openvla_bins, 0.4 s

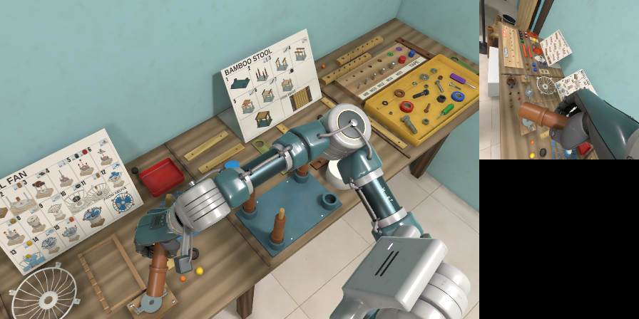R -168 198 829, -1 61 80, -99 -10 7, 24, tips 16 27 124, 21 67 126, 4 65 125, -12 61 121, -28 62 109. Base. Camera 1181, 0 -61 -80

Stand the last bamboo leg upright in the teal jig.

144 120 137 136 122 123 26 128 128 128 128 128 128 128 128 128 128 128 128 128 128 128 128 128 128
